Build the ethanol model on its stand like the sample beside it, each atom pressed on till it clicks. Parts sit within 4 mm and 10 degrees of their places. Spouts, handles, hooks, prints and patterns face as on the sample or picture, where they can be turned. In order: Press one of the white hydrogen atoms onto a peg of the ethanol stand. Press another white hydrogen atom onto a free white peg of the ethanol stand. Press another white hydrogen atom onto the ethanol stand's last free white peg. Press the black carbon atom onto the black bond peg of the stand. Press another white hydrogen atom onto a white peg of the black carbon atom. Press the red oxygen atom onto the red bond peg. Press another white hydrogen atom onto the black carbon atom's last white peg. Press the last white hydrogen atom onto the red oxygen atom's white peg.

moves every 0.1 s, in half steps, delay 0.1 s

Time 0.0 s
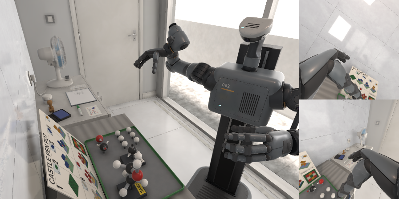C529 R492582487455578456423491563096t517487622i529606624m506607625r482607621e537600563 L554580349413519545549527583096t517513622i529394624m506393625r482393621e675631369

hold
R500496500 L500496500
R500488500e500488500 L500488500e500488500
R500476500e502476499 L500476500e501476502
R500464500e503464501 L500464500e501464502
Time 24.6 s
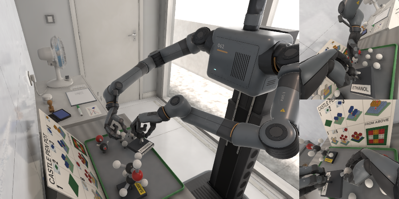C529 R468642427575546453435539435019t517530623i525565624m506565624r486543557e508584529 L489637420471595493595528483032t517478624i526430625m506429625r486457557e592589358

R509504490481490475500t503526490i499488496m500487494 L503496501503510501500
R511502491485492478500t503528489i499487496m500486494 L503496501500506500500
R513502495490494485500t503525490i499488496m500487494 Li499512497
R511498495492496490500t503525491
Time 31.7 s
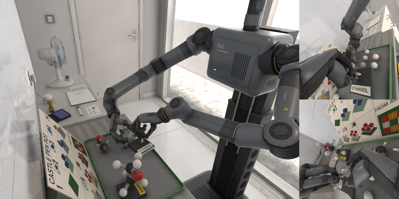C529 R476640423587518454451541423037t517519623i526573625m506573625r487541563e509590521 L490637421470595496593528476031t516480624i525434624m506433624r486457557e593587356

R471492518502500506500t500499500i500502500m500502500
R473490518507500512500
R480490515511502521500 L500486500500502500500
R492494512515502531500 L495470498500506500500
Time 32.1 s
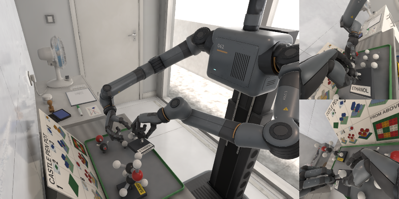C529 R470639427585525455448540425039t517518624i526575625m506575625r487541566e508588521 L490637420471595496593528475031t516480624i525434624m506433624r486457557e593587356

R500498511516502534500e498470548 L488448496500514500500e482450477
R502498510516502534500 L482430492499524498500e475422469
R501498508516502534500 L479426491499532498500i498527488m500527485e475408469
R504500509517502536500 L480436489499536498500e476400473
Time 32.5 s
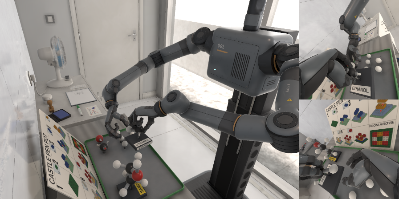C529 R469639429575551457437534430040t516518624i526575625m506575625r487541566e507582530 L486625420471596500589527463031t516480624i525434624m506433624r486457557e589577352

R505500511515502537500 L487462488501538497500
R505498511515502537500 L494494490501540497500
R503500514515502537500 L503534490501536497500
R503500514512502536500 L512572493501532497500
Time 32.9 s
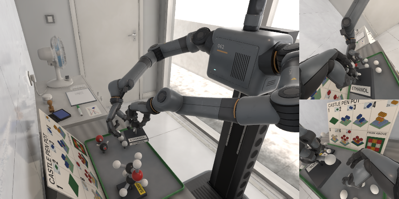C529 R469640431557574463428523435040t516518624i526575625m506575625r487541566e507576538 L483620418473596509575526439031t516480624i525434624m506433624r486457557e584558348

R503502514512500536500 L517594495501526497500
R503504514512500536500 L519596499500518500500
R504504516512500536500 L517584500500512500500
R505504517511502539500 L515564500
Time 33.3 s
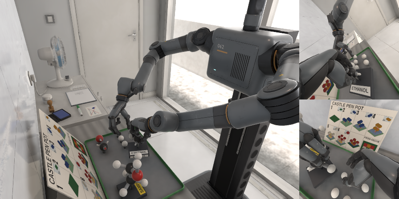C529 R469642435534589470423509437040t516518624i526575625m506575625r487541566e510573544 L487641417476596513564526428031t516480624i525434624m506433624r486457557e579556352

R503502518509502539500 L509538501500502500500
R501506519509502539500 L507524501
R499506520511502539500 L503514501t504471492i499515495m500515493
R500508522511502537500 Lt499500500i500501500m500501500
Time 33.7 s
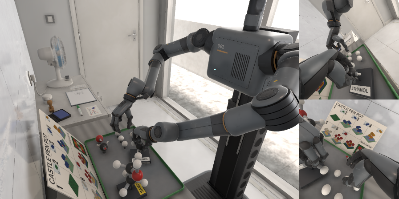C529 R468643439507597476421491439040t516518624i526575625m506575625r487541566e515578548 L488649417476596514563526426031t516480624i525434624m506433624r486457557e578562354

R497510520509502537500 Lt500501500i500499500m500499500
R496512521509502537500 Lt500501500i500498500m500499500
R495512524509502539500 Lt500501500i500498500m500498500
R495514526509502539500 Lt500501499i500498500m500498500
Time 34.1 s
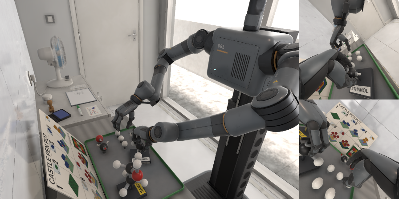C529 R466645444479596483425473440040t516518624i526575625m506575625r487541566e523586551 L488649417476596514563526426036t516483624i525431625m506431624r486457557e578562354

R493516525506504536500 Lt501505499i501492500m500491500r500501504
R492516523505504533500 Lt501507500i501485500m500484500r500501505
R490516519504502526500 Lt501505500i501488500m500487500r500501505
R493516514504502520500 Lt500501500i500495500m500496500r500501505
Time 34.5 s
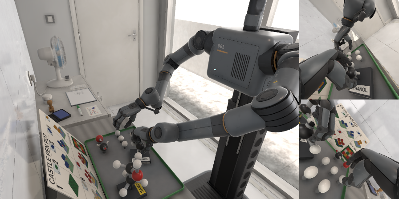C529 R464648450455588488431457441040t517518624i526575625m506575625r487541566e532594552 L488650417477596514563526427053t517489623i527420625m506419624r487458561e578562354

R493514509503502512500 Lm500502500r500501504
R495512504 Lr500501504
R496508502501500502500 Lt500499500i500501500
hold
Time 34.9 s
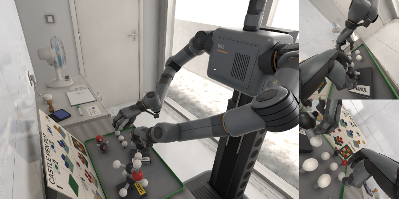C529 R462650451448585490434453441040t517518624i526575625m506575625r487541566e536597552 L488650417477596514563526427054t517488623i527418625m506418624r487459566e578562354

R500500500
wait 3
R498510501 L501486497
R494520500501500502500 L504472498500498500500
R490526502 L506470500501488502500
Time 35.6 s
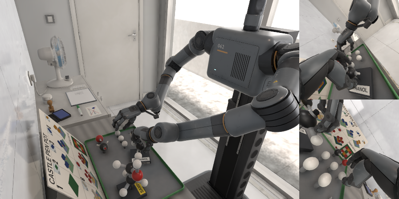C529 R462651451448585490434453441040t517518624i526575625m506575625r487541566e536598551 L488650417477596514563526427053t517488623i527419625m506419624r487459566e578561353

R489526500t500504500i500497500m500496500 L506476500503478503500
R493524499t500509500i499491500m500491500 L507482495503470503500
R495522498t500507500i499493500m500494500 L505484496502464504500
R496514500t501514497i499493498m500493497r500500499 L502490495502462504500
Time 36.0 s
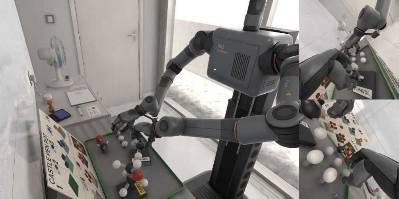C529 R459657451447584491435452441033t517522624i526572625m506571625r487541566e537601549 L490643417474596512572527436053t517488623i527419625m506419624r487459566e589574350

Rt500501500i500498500m500497500r500500501 L501492497503462503500
Ri500497500m500499500 L503492501503462503500
R500498500t502518495i499490498m500489497r500500499 L501494502503462503500
Rt505538483i498481493m500481491r500500497 L501496502501464502500
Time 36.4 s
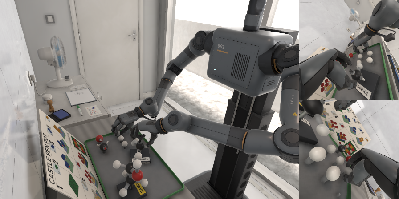C529 R459659451447584491435452441023t517527623i525566625m506567625r487541567e537602548 L490642416470595505587530460053t517488623i527419625m506419624r487459566e601593356

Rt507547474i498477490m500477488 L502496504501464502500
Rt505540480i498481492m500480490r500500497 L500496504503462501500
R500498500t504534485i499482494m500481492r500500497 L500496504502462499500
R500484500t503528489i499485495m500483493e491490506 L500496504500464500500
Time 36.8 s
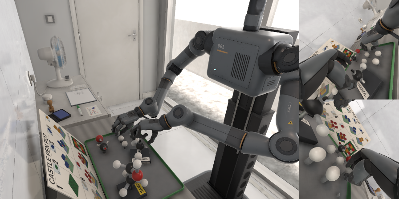C529 R459659451447584491435452441017t517531623i525564624m506566624r487541564e537601548 L491641416469595499594531486053t517488623i527419625m506419624r487459566e605604367

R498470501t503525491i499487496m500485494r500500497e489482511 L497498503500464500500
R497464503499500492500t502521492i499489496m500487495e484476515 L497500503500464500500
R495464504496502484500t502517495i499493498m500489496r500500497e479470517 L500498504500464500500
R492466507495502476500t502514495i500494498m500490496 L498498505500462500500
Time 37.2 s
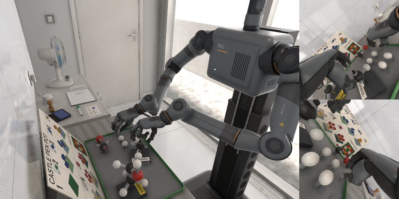C529 R459654452449585490434454441016t517531623i525562624m506565624r487541560e535598550 L490641416471595491594530512053t517488623i527419625m506419624r487459566e604611377

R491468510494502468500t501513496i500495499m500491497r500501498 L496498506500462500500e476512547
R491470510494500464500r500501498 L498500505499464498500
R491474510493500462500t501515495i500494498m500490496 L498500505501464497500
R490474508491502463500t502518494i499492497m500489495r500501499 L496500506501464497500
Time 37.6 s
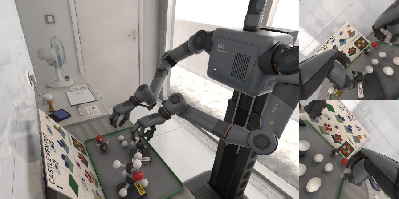C529 R458647453469594486425467443017t517530623i525562624m506565625r487541558e527587554 L490640417475595483587530538053t517488623i527419625m506419624r487459566e600614387

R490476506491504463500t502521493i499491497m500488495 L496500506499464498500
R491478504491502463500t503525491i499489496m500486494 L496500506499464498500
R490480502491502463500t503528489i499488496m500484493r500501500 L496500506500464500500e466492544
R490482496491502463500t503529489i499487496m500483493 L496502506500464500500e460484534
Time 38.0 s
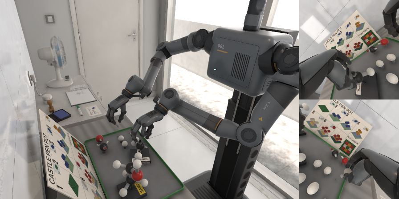C529 R457643454496598481418485445016t517531623i525562624m506565624r486542557e519574555 L490641418481596478574529561053t517488623i527419625m506419624r487459566e594615398

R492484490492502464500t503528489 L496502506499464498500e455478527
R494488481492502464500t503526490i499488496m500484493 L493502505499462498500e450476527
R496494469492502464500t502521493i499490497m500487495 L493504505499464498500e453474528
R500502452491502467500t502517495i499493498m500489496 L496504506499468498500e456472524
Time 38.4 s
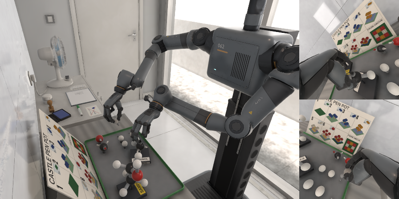C529 R456639451522594475416505445015t517531623i525562624m506565625r486543557e512565551 L489641419489596473554529579053t517488623i527419625m506419624r487459566e584610405

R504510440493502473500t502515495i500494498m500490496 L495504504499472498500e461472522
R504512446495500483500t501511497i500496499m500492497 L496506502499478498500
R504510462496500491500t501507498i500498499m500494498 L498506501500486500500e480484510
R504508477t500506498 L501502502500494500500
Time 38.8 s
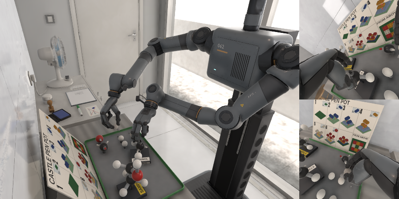C529 R457640440540587470419518445016t517531623i525562624m506565625r486543557e507568542 L488642420496595471537529588053t517488623i527419625m506419624r487459566e577605410

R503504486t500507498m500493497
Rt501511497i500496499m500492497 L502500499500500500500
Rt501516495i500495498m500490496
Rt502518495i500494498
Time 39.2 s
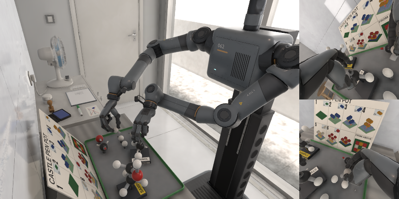C529 R458642437541586470419519445017t517529623i525562624m506565625r486543557e506570539 L488643420496595470534529589053t517488623i527419625m506419624r487459566e575604410

Rm500489496
Rt502518494i500493498
hold
Rt501516495i500494499
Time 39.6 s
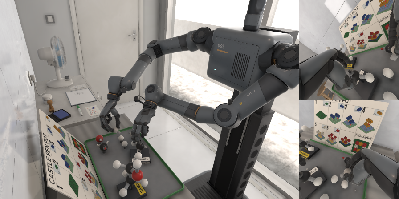C529 R458642437541586470419519445016t517531623i525562624m506565625r486543557e506570539 L488643420496595470534529589053t517488623i527419625m506419624r487459566e576604410

hold
Rt501514496m500489496
Rt501513496i500495498m500490496
Rt501511497 L500500500
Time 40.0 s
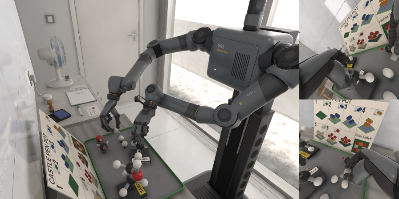C529 R458642437541586470419519445016t517531623i525562624m506565625r486543557e506570539 L488643420496595470534529589053t517488623i527419625m506419624r487459566e576604410

Rt501510497i500497499m500492497 L497500499
hold
Rt500511497 L500500500
Rt500512497i500496499
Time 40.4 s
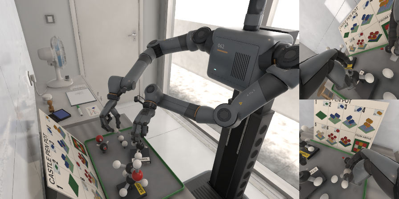C529 R458642437541586470419519445017t517530623i525562624m506565625r486543557e506570539 L488643420496595470534529589053t517488623i527419625m506419624r487459566e575604410

hold
L502504499
Rt501512497 L504514498499500498500e498500494
L505524496e497498493
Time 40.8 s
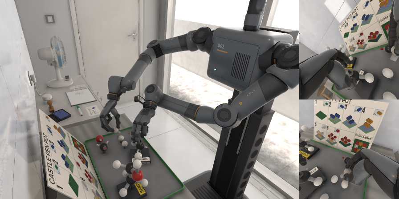C529 R458642437541586470419519445017t516530623i525562624m506565625r486543557e506570539 L488643420496595470534529589053t517488623i527419625m506419624r487459566e575604410

L501526493499500498500e497498493
Rt501511497i500497499 L500524494t500494500i499505500m500505500e497498493
Rt501510497 L500522494t500489500i499511500m500511500e497498493
Ri500498499 L500516496t500488500i499512500m500512500e498498494
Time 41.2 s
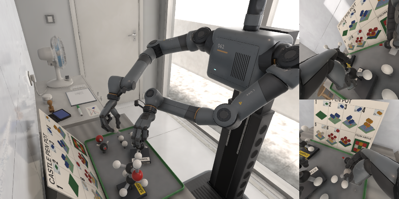C529 R458642437541586470419519445017t516530623i525562624m506565625r486543557e506570539 L488648418498595470534529589051t517487623i527420625m506420624r487459566e575604409

L501508497t500490500i499506500m500510500e498498496
Rt501511497i500497499 Lt500502500m500501500
Rt501513496i500496499m500491496 Lt502483496i499510498m500509497r500500499
Rt501515496i500495499m500490496 Lt504464487i498520494m500518493r500500497
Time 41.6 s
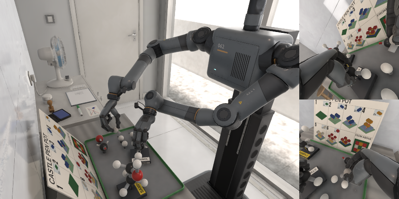C529 R458641437541586470419519445017t517530623i525562624m506565625r486543557e506570539 L488650418498595470534529589034t517479624i526428625m506428625r487459566e574603408

Lt506452476i498527490m500525488
Lt506453477m500524489r500500497
Rt501514496 Lt507452476i498528490m500527488r500500497
Rt501512496i500496499m500491496 Lt506454477m500526489
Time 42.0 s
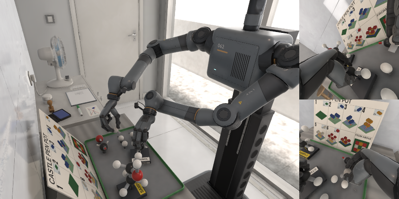C529 R458642437541586470419519445016t517530623i525562624m506565625r486543557e506570539 L488650418498595470534529589031t516476623i526430625m506429624r487459562e574603408

Rt501511497i500497499 Lt506458482i498525492m500523491r500500497
L502496499500502500500t505464485i498522493m500520492r500500497
Rm500492497 L501484497500504500500t504469489i498519495m500518494
L499476498498510501500t503474492i499516496m500515495r500499497e496494469
Rt500512497 L500474500498520501500t502477494i499514497m500513496e495490450
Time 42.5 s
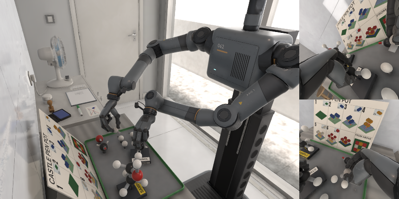C529 R458642437541586470419519445017t517530623i525562624m506564625r486543557e506570539 L488650418498595470536529589031t517477623i526430625m506429625r487459559e575603407

L500476500500530500500t502480495i499511497m500511496e502492441
L500478500502536499500t502482496i499510498m500509497r500499499e513496441
L499482498500538500500t502483496i499508498m500508498e518498443
L501486497500538500500t502480495m500508497e518496443
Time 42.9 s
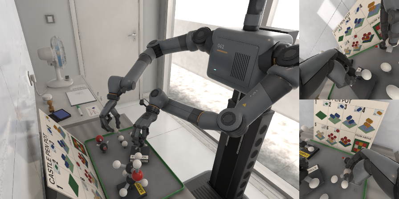C529 R458642437541586470419519445017t516530623i525562624m506565625r486543557e506570539 L488645417491595471553529580032t516479624i525431625m506430625r487458557e576602395

L500486496500538500500t502474493i499512497m500511496
L498484496500538500500t503470491i499514496m500514495
R506496493500500496500t501511497i500498499 L498484496500538500500t503468489i499516495m500515494e527498455
R513492484499500492500 L500484496500538500500e527496455
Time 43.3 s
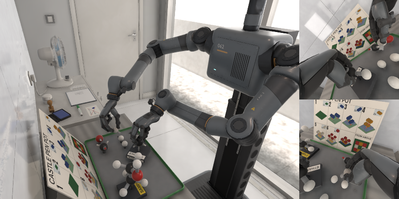C529 R458642437541586470419519445017t516530623i525562624m506565625r486543557e506570539 L487643417484595474573529561032t516479624i525431625m506430625r486458556e580601383

R517486474498502486500e490494485 L500486496500538500500i499515495e525488449
R522484465497502477500 L500486496500538500500t503469490e521480451
R521484461494500470500t501513496i500496499m500491496 L500484496500538500500t503471491i499514496m500514495e521476451
R518486465493500466500 L500484496502538499500t503473492i499513496m500513495e521474451
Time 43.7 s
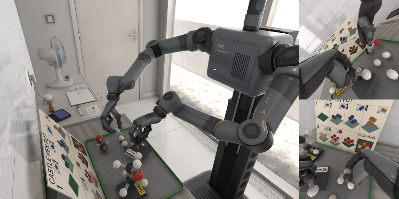C529 R462639432550580469421528445017t517530623i525562624m506565625r486543557e504569536 L486640416477595480588529538031t516478623i525431625m506430625r486458556e585599373

R515488468494500464500m500490496 L500484496502538499500t503475493i499512497m500512496e520474453
R510490472492500464500t501514496 L500482496501538502500t503477494i499511497m500511496e519470456
R507496475492500464500 L502480495501538502500e519466456
R504498479491500467500 L504478494500538500500t502478494i499510497m500510496e515462457
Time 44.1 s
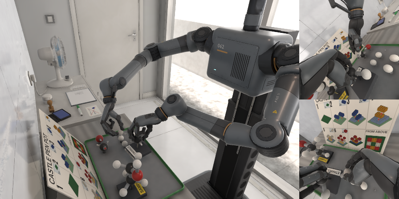C529 R465636424570563465431545443016t517530623i525562624m506565625r486543557e501573527 L486638415473595488595529511032t516479624i526431625m506430625r486458556e589593363

R505498481490500465500 L506476493500536500500e514460460
R507498484490500465500 L506474493500532500500t502476493i499511497m500511496
R507498486492500469500 L509476496502526499500t503470491i499515496m500514495
R510498487491498473500 L510476498502520499500t503466488i499517495m500516494
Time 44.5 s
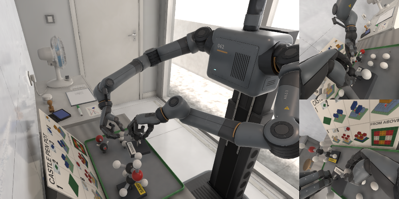C529 R467635420584540463445557439016t517530623i525562624m506565625r486543557e501577517 L487633414470595495595529485032t517479623i526431625m506430625r486458556e592585355

R511498489494498479500 L510480498500512500500
R512496493496500484500 L510484498500506500500
R513496495498500490500 L508490499t504467489
R512496497498500496500 L504492500t504469490i499515496m500515494
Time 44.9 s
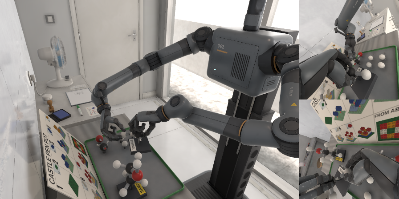C529 R469634417590523462456563436016t517530623i525562624m506565625r486543557e501580510 L489630414470595499593529476031t516478623i525431625m506430625r486458556e594580351

R508496499 Lt504471491i499514496m500514495
R504498500500500500500 Lt504474492i499513496m500513495
Lt503476493i499512497m500512496
Lt503477494i499511497m500511496
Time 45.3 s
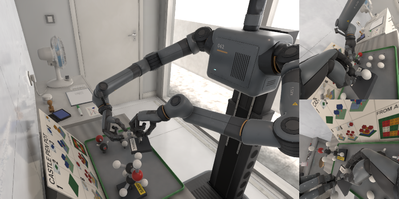C529 R471633417590521462458563435016t517530623i525562624m506565625r486543557e502581511 L489629414471596499593528476032t516478623i526431625m506430625r486458556e594580351

hold
Lt502478494
Lt502477494
Lt502474493i499512497m500512496
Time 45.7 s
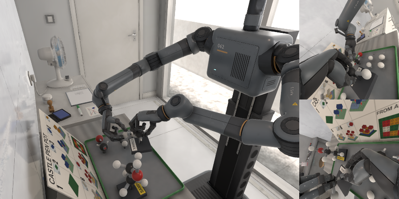C529 R471633417590521462458563435016t517530623i525562624m506565625r486543557e502581511 L489629414471596499593528476032t517479624i526431625m506430625r486458556e594580351

Lt503469491i499515496m500514495
Lt503468489m500515494
Lt503467489i499517495m500517494
Lt503469490i499516495m500516494
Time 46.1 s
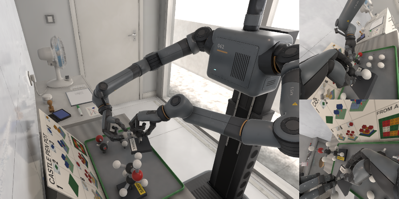C529 R471633417590521462458563435016t517530623i525562624m506565625r486543557e502581511 L489629414471596499593528476031t516478624i526431625m506430625r486458556e594580351

L503496501t503470491i499515496m500515495
Lt503472492i499514496m500514495
Lt503474493i499513497m500513496
Lt503476494i499512497m500512496
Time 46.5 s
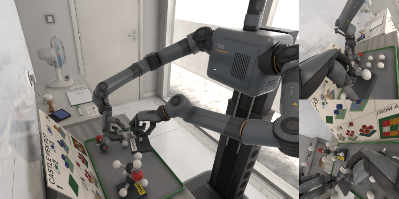C529 R471633417590521462458563435016t517530623i525562624m506565625r486543557e502581511 L489629414471596499593528476031t516478624i525432625m506430625r486458556e594580351

Lt503478494i499511497m500511496
R503500501500502500500 Lt503479495i499510498
R503500503500504500500 Lt502480496i499509498m500510497
R505500502503504501500 Lt502479495i499510497
R509500501
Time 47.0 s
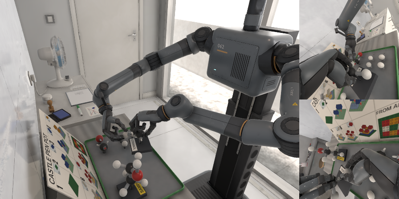C529 R471633417589521461457563436016t517530623i525562624m506565625r486543557e502581512 L489629414471596499593528476032t517479624i525431625m506431625r486458556e594580351

R511498500
R510496498
R510496498 Lt502474493i499511497m500511495
R512496497 Lt502473492i499512497m500512495
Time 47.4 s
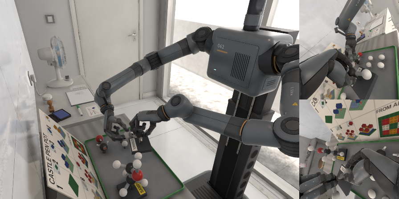C529 R472633417589522460456564437016t517530623i525562624m506565625r486543557e502581514 L489629414471596499593528476032t517479624i525432625m506431625r486458556e594580351

R512496497
R512496497 Lt503472492
Lt503473493
Rt500513496i500497499 Lt503474493
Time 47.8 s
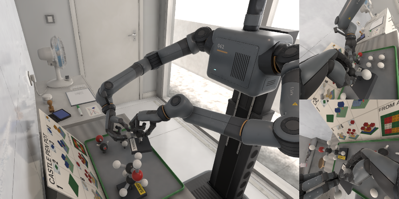C529 R475633416589522460456564437016t517530623i525562624m506565625r486543557e502581516 L489629414471596499593528476032t516479624i525432625m506431625r486458556e594580351

R500498500 Lt502475493
Lt502476493i499511497
Lt502477494m500511496
hold
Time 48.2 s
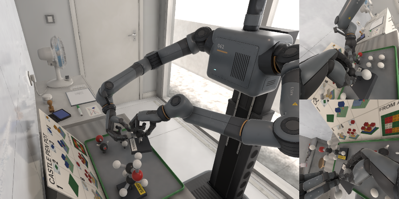C529 R475632416589522460456564437016t516530623i525562624m506565625r486543557e502581516 L489629414471596499593528476032t516479624i525432625m506431625r486458556e594580351

Rt500514496i500497500m500489495
hold
Rt501518494i500495499m500487494 Lt503471491i499513496m500513495
R506498500t503529488i499489496m500482491 L501496502t505456482i498521493m500521491r500500501
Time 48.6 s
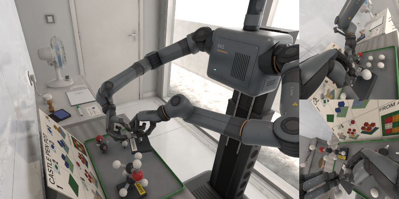C529 R475632416589522460456564437016t516530623i525562624m506565625r486543557e502581516 L489629414471596499593528476032t516479624i525432625m506431625r486458556e594580351

R510496498t504534485i499486495m500479490 L499496503t507448473i498526490m500526487
R516494498t504535484i499486495m500478489 L494498502i498526490
R526492494t506538481i499484494m500475487 L493498503t508447472i498526490m500526487
R532490489t507541478i499481492m500472485 L490500502t509447473m500525488r500500499
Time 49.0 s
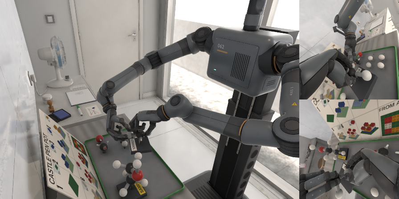C529 R476632417588523459455564438014t515533622i525561624m506566625r486543557e502580517 L489629414471596499593528476030t515480624i525434624m506433624r486458557e594580351

R536488488t508544474i498478490m500469482 L488500503i498522491m500523489
R535490486t509544474i498476489m500471486 L487500501t509443472i498523490m500522489
R535492486 L487500501
hold
